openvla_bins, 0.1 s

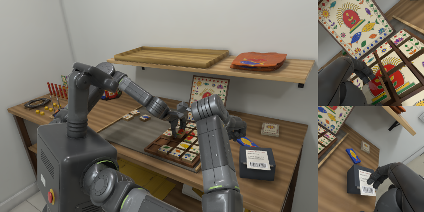R 218 119 779, 20 84 51, 63 -51 58, 54, tips 15 12 124, 24 81 126, 6 82 125, -10 40 66, -22 39 59. L 95 121 1171, 17 85 50, -56 50 -66, 44, tips 14 -17 124, 24 -75 125, 6 -75 125, -10 -42 56, -22 -42 51. Base. Camera 1450, -9 -91 -40

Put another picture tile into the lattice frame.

128 128 128 128 128 128 143 128 128 128 128 128 128 128 128 128 128 128 128 128 128 128 128 130 129 128 128 128 76 128 128 128 128 128 128 128 128 128 128 128 128 128 128 128 128 128 128
